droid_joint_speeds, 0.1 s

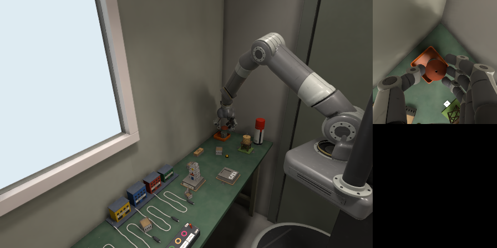R joints -20 46 -23 94 5 30 100, 727 -17 754, 29 -16 -94, -39 -92 4, 45, tips 0 -33 176, 30 30 177, 0 35 178, -30 29 178. Torso joints 646. Camera -240 778 1361, 80 -42 -42, -48 -87 -5

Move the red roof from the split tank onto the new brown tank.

[-0.17, -0.46, -0.18, 0.32, -0.07, 0.23, 0.05, 0.81, 0.000, 0.000, 0.000, 0.000, 0.000, 0.000, 0.000, 0.000, 0.000, 0.000, 0.000, 0.000, 0.000]
